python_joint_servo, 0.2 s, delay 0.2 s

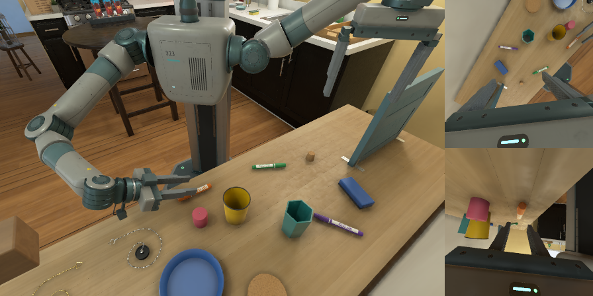R joints 67 22 -81 89 -50 69 -79, 471 95 57, -59 67 -45, -76 -65 1, 46. L joints 11 126 6 109 129 -94 19, 381 505 385, 0 0 -100, 0 -100 0, 128. Torso joints 610. Camera 879 293 622, -72 -15 -67, -21 98 0
right.servo_j([1.165, 0.387, -1.406, 1.547, -0.876, 1.199, -1.374])
right.gripper.move(0.046)
left.servo_j([0.197, 2.193, 0.102, 1.899, 2.253, -1.646, 0.325])
left.gripper.move(0.128)
torso.move(0.610)

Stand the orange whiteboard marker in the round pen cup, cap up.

right.servo_j([1.110, 0.361, -1.423, 1.538, -0.913, 1.159, -1.403])
right.gripper.move(0.034)
